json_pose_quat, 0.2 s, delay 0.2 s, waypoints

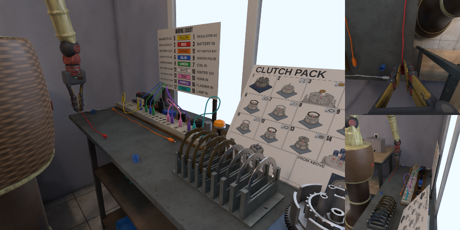R 368 358 56, 0 8 -100, -100 -8 0, 11. Camera 104 -704 330, 59 74 -31, 77 -63 -3
{"arm": {"position": [0.368, 0.358, 0.056], "rotation": [0.029, -0.733, 0.679, 0.029], "gripper": 0.011}}

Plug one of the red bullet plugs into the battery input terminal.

{"arm": {"position": [0.409, 0.338, 0.106], "rotation": [-0.072, -0.839, 0.530, -0.103], "gripper": 0.000}}
